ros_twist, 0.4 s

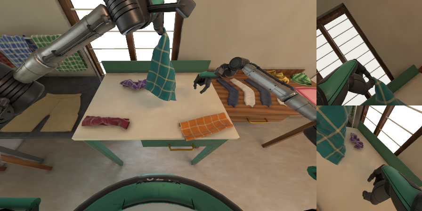R 566 -238 975, -10 14 -99, 82 57 0, 17, tips 15 25 124, 15 70 126, 6 43 74, -10 40 66, -21 39 60. L 531 -9 1283, 62 -20 -76, -75 13 -64, 0, tips 16 -40 123, 16 -55 124, 7 -45 63, -10 -43 56, -22 -42 51. Base. Head 0 48. Camera 97 0 1393, 64 0 -77, 0 -100 0

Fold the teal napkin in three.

right_twist: {linear: {x: -0.002, y: 0.001, z: 0.001}, angular: {x: 0.03, y: 0.01, z: -0.02}}
right_gripper: {position: 0.018}
right_thumb: {thumb_x: 0.000, thumb_y: 0.000, thumb_z: 0.000}
right_index: {index_x: 0.000, index_y: 0.000, index_z: 0.000}
right_middle: {middle_x: 0.000, middle_y: 0.000, middle_z: 0.000}
right_ring: {ring_x: 0.000, ring_y: 0.000, ring_z: 0.000}
right_little: {little_x: 0.000, little_y: 0.000, little_z: 0.000}
left_twist: {linear: {x: 0.000, y: 0.000, z: 0.000}, angular: {x: -0.01, y: -0.02, z: -0.03}}
left_gripper: {position: 0.000}
left_thumb: {thumb_x: 0.000, thumb_y: 0.000, thumb_z: 0.000}
left_index: {index_x: 0.000, index_y: 0.000, index_z: 0.000}
left_middle: {middle_x: 0.000, middle_y: 0.000, middle_z: 0.000}
left_ring: {ring_x: 0.000, ring_y: 0.000, ring_z: 0.000}
left_little: {little_x: 0.000, little_y: 0.000, little_z: 0.000}
cmd_vel: {linear: {x: 0.000, y: 0.000}, angular: {z: 0.000}}
head: {pan: 0.00, tilt: 0.00}
